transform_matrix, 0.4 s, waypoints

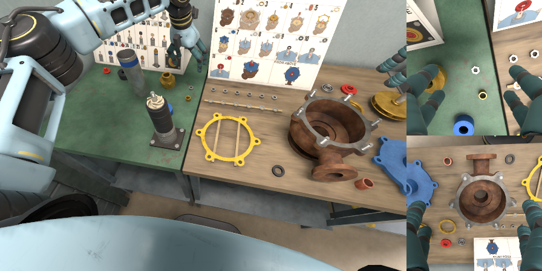R 402 -300 1120, 0 0 -100, 0 100 0, 112, tips 19 -66 131, 19 66 131, -19 66 131, -19 -66 131. L 622 170 939, 19 -3 -98, -22 -98 -1, 84, tips 18 50 132, 19 -51 132, -19 -47 131, -19 48 132. Base. Camera 121 14 1288, 52 11 -85, 21 -98 0
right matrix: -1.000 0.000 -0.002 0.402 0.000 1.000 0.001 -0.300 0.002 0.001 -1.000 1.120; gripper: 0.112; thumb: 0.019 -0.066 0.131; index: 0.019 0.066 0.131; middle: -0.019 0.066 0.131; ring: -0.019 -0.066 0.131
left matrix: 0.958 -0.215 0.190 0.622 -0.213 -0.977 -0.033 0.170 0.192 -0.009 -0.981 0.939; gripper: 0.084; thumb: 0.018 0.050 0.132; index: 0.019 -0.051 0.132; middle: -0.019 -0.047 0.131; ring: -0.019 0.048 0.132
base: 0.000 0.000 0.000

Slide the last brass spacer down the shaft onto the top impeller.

right matrix: -1.000 0.000 -0.002 0.402 0.000 1.000 0.000 -0.300 0.002 0.000 -1.000 1.120
left matrix: 0.664 -0.742 -0.096 0.573 -0.733 -0.670 0.111 0.177 -0.147 -0.003 -0.989 0.911; gripper: 0.054; thumb: 0.018 0.033 0.132; index: 0.019 -0.034 0.132; middle: -0.019 -0.030 0.131; ring: -0.019 0.031 0.132
